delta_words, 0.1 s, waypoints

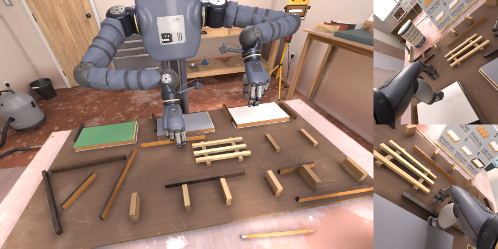R -53 448 472, -1 100 8, 14 8 -99, 41, tips 15 18 124, 23 74 125, 6 73 125, -10 40 66, -21 39 59. L 216 348 565, -1 100 0, -15 0 99, 39, tips 15 -20 125, 24 -74 126, 7 -74 126, -10 -40 66, -21 -39 60. Base. Camera 482, -4 63 78, 100 6 0

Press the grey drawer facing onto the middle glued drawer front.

R up 5 away 2 tipaway 8 tipleft 1 open 7t499492501i500499500m500500500r500500500l500501499 L near 1 open 1t500501500i500500500r500500500l500500499 B500500500
